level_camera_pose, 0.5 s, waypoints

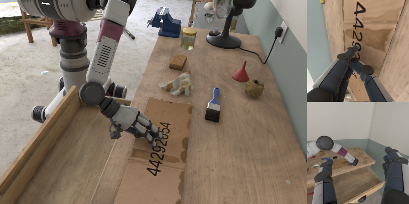R -433 163 770, 80 7 -60, -58 -16 -80, 126, tips 0 -75 145, 23 74 147, 0 74 147, -23 74 147. L 25 584 545, 77 61 -15, -60 79 11, 0, tips 0 -24 137, 23 -9 155, 0 -32 156, -23 -9 155. Camera 1486, 4 62 78, 100 -6 0
R392541443580507440442484420126t500500500i500500500m500500500r500500500 L506646386577561485440579511000t500500500i500500500m500500500r500500500

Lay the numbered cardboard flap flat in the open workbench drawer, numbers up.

L506647386577562485440579512000t500492492i500499500m500510499r500499500
